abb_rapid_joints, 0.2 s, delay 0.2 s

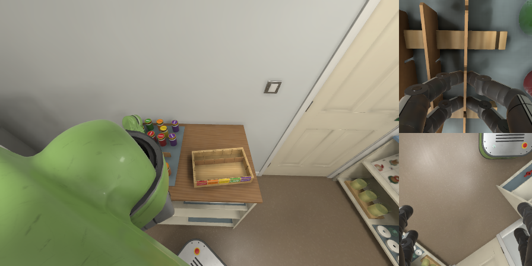R joints 30 -36 90 64 105 164 -15, 379 -369 1065, 0 0 -100, 0 100 0, 126, tips 18 -74 147, 18 74 147, -18 74 147, -18 -74 147. L joints 69 14 38 44 141 118 -70, 263 666 914, 0 -1 -100, 79 62 0, 0, tips 18 6 146, 18 -8 146, -18 -7 146, -18 7 146. Torso joints 823. Base. Head 42 47. Camera 91 55 1670, 51 45 -73, 67 -74 0
T_ROB_R: MoveAbsJ [30.1,-36.1,90.5,63.7,105.3,164.4,-14.8], vmax, fine, tool0;
T_ROB_R: g_MoveTo 126.1;
T_ROB_R: Set_thumb [18.4,-73.8,146.7];
T_ROB_R: Set_index [18.4,73.6,146.7];
T_ROB_R: Set_middle [-18.4,73.6,146.7];
T_ROB_R: Set_ring [-18.4,-73.6,146.7];
T_ROB_L: MoveAbsJ [68.9,14.0,38.1,43.7,140.5,118.1,-70.5], vmax, fine, tool0;
T_ROB_L: g_MoveTo 0.0;
T_ROB_L: Set_thumb [18.5,6.4,145.6];
T_ROB_L: Set_index [18.4,-7.5,146.0];
T_ROB_L: Set_middle [-18.4,-7.2,146.0];
T_ROB_L: Set_ring [-18.4,6.6,145.9];
Set_torso [823.3];
Set_base [0.0,0.0,0.0];
Set_head [42.0,47.1];

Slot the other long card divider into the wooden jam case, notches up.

T_ROB_R: MoveAbsJ [30.2,-36.1,90.4,63.7,105.4,164.4,-14.9], vmax, fine, tool0;
T_ROB_L: MoveAbsJ [68.0,9.7,48.1,45.4,133.6,129.6,-76.5], vmax, fine, tool0;
T_ROB_L: g_MoveTo 0.5;
T_ROB_L: Set_thumb [18.4,-13.7,134.1];
T_ROB_L: Set_index [18.4,21.6,127.6];
T_ROB_L: Set_middle [-18.4,22.7,127.4];
T_ROB_L: Set_ring [-18.4,-21.9,127.6];
Set_base [-0.1,0.1,0.0];
Set_head [41.8,47.1];
